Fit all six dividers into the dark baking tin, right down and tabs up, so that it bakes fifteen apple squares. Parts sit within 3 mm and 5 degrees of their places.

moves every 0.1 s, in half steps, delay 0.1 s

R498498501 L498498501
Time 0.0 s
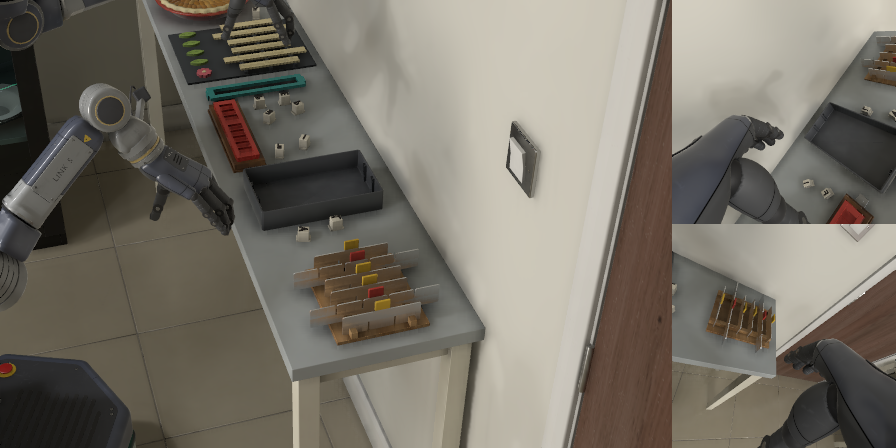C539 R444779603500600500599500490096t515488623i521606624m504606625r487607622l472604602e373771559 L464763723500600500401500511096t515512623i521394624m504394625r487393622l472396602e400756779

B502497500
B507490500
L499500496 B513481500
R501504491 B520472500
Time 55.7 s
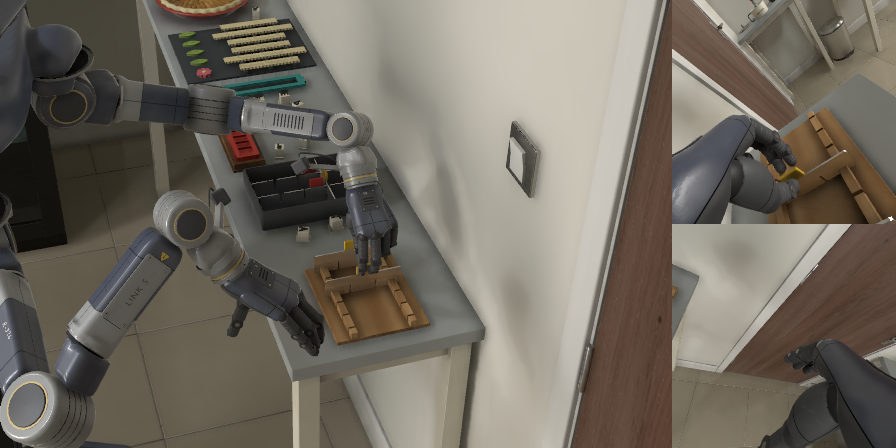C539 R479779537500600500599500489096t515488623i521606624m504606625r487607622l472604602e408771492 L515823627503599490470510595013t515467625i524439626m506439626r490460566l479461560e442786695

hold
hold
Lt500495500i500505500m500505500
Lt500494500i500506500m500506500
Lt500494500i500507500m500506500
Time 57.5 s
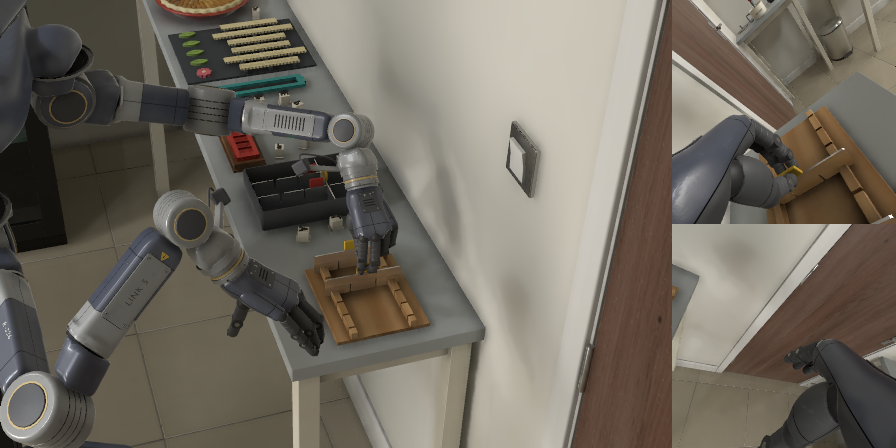C539 R479779537500600500599500489096t515488623i521606624m504606625r487607622l472604602e408771492 L515823627503599490471510595000t515460624i524446625m507446625r491459559l480462555e442786694

Ll501501502
hold
Ll501501502
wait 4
L496474501
L496444501
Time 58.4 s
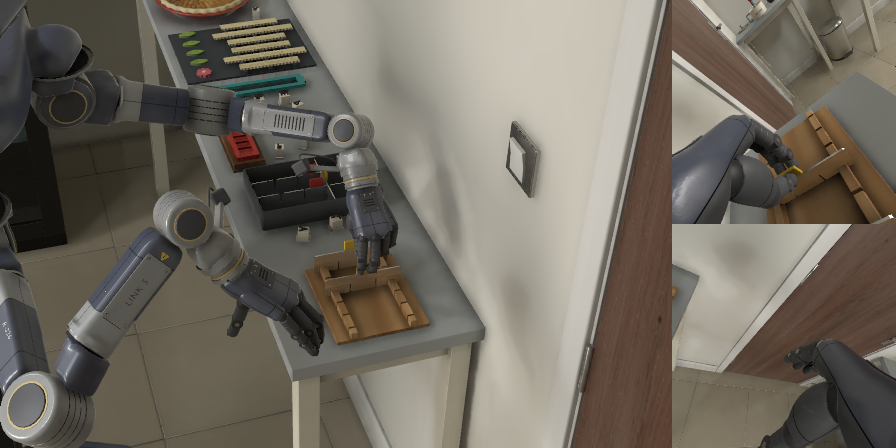C539 R479779537500600500599500489096t515488623i521606624m504606625r487607622l472604602e408771492 L515821627503599490471510595000t515460624i524446625m507446625r491459559l480463557e442785695

L498418501
L495404504500496500500e517452506
L487414527500482500500e495462532
L478436554501466497500e470482556
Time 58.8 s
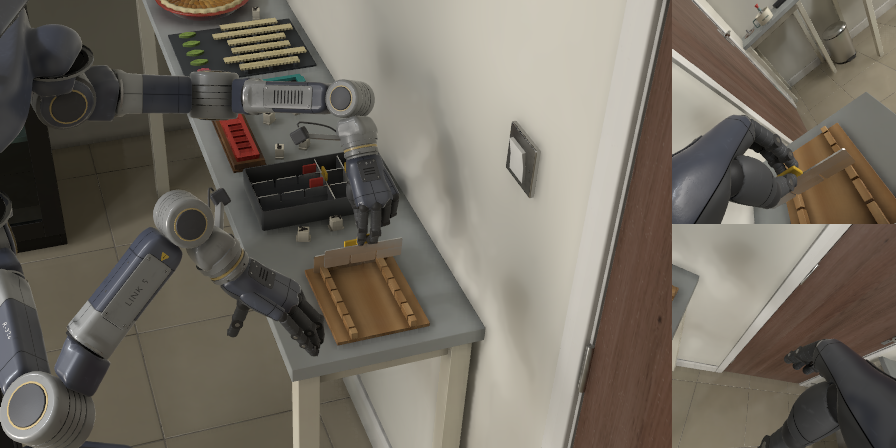C539 R479779536500600500599500489096t515488623i521606624m504606625r487607622l472604602e408771492 L514802629504600491465510593000t515460624i524446625m507446625r491459559l480463557e443777699

L468466572501454497500e449502569
L462492581500448500500e436516567
L463506583500446500500e429520561
L463506583499446498500e430518553
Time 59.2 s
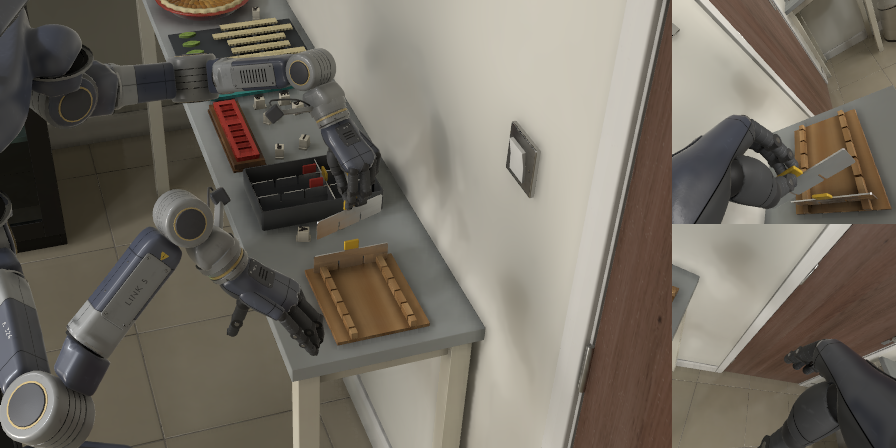C539 R479779537500600500599500489096t515488623i521606624m504606625r487607622l472604602e408771492 L506799646508599494433510573000t515460624i524446625m507446625r491459559l480463557e429779714

L463506583501446497500e432514545
L463506583502446499500e435512538
L463506583500446500500e439512530
L463504583500446500500
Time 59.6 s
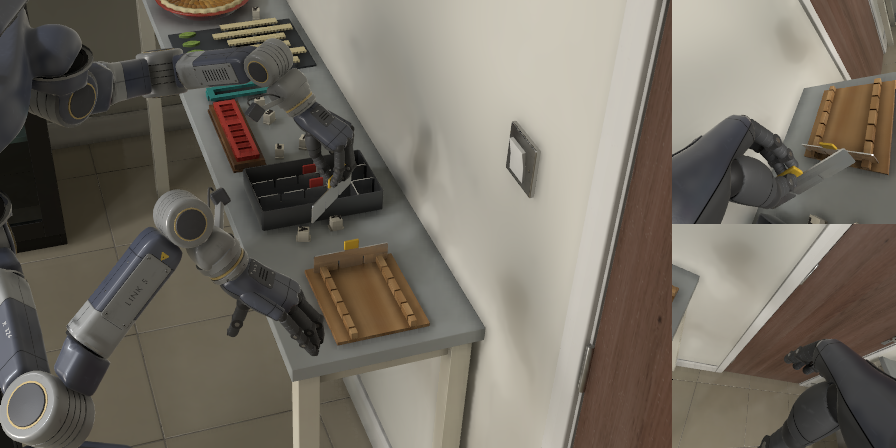C539 R479779537500600500599500489096t515488623i521606624m504606625r487607622l472604602e408771492 L498800665511599498409511539000t515460624i524446625m507446625r491459559l480463557e414783723

L464504580502446499500
L464504580502446499500
L465506582502446499500
L464508580502448499500e459508509
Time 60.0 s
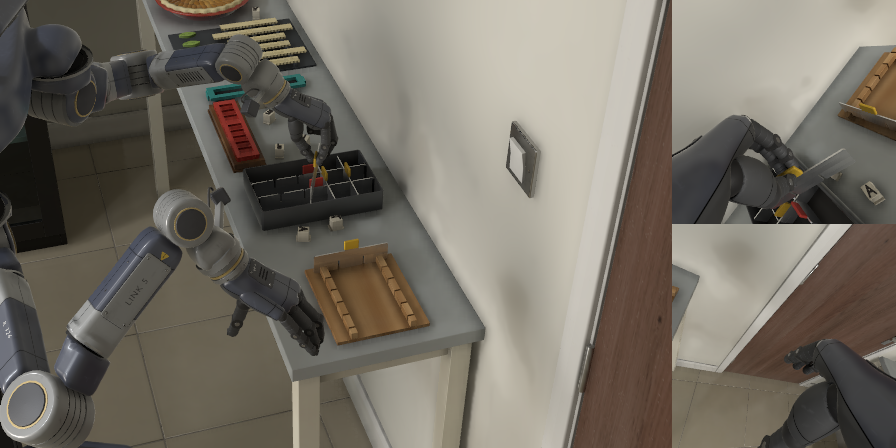C539 R479779537500600500599500489096t515488623i521606624m504606625r487607622l472604602e409771492 L490802686512599504401512493000t515460624i524446625m507446625r491459559l480463557e402786726

L470514567502456499500e465510505
L477522552502466499500e472514500
L485526529502480499500
L492522514500490500500
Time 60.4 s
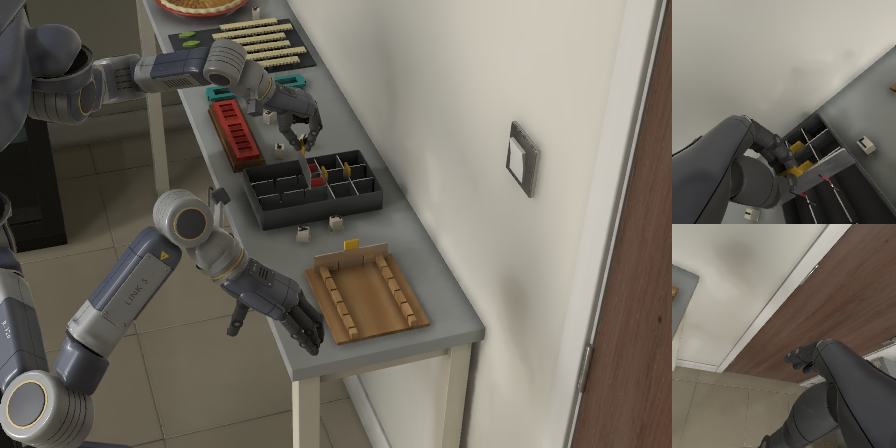C539 R479779537500600500599500489096t515488623i521606624m504606625r487607622l472604602e409771492 L486806696511599508405513473000t515460624i524446625m507446625r491459559l480463557e394790726

L497512503
hold
hold
hold
L500512494509498501500
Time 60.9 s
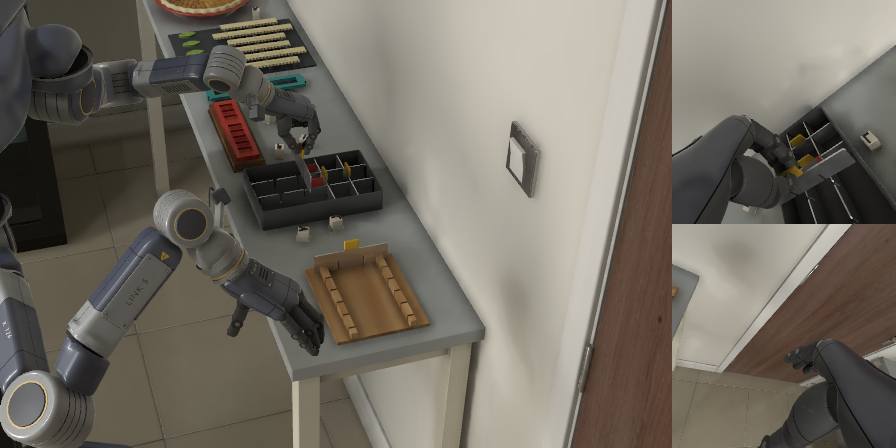C539 R479779537500600500599500489096t515488623i521606624m504606625r487607622l472604602e409771492 L485808696511599507405513471000t515460624i524446625m507446625r491459559l480463557e394791726

L501524491515498501500
L499524492511498500500
L499518496
L499514498
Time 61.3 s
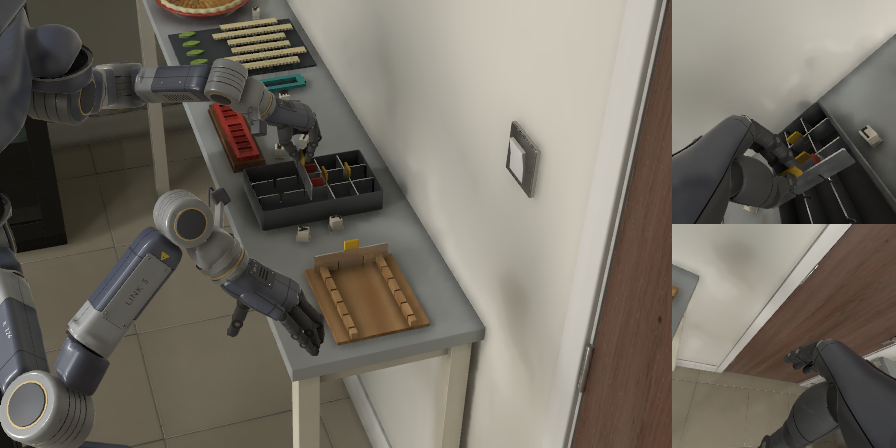C539 R479779537500600500599500489096t515488623i521606624m504606625r487607622l472604602e409771492 L486813695510598515406514471000t515460624i524446625m507446625r491459559l480463557e395792724

L499514496
L497514499497500499500
L497516503495500498500
L496522506490500497500e475512497
